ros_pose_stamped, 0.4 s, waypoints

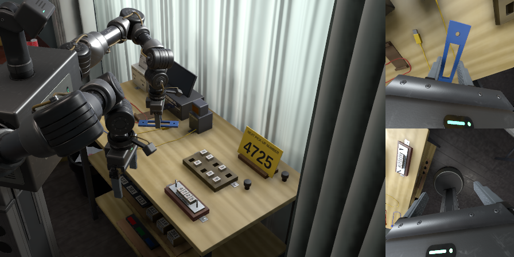R 371 -108 332, 0 0 -100, 0 -100 0, 110. L 285 467 113, 0 0 -100, 17 -99 0, 36. Base. Camera 751 -957 1164, -18 79 -59, 97 22 0
right_pose: {position: {x: 0.3714, y: -0.1077, z: 0.3323}, orientation: {x: 1.000, y: 0.000, z: 0.000, w: 0.000}}
right_gripper: {position: 0.1100}
left_pose: {position: {x: 0.2852, y: 0.4671, z: 0.1128}, orientation: {x: -0.996, y: -0.084, z: 0.000, w: 0.002}}
left_gripper: {position: 0.0358}
base: {forward: 0.0000, left: 0.0000, turn_left: 0.000}

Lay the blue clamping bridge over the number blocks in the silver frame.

right_pose: {position: {x: 0.3714, y: -0.1079, z: 0.3323}, orientation: {x: 1.000, y: 0.000, z: 0.000, w: 0.000}}
left_pose: {position: {x: 0.3647, y: 0.3399, z: 0.1200}, orientation: {x: -0.995, y: 0.097, z: -0.001, w: 0.001}}
left_gripper: {position: 0.0000}
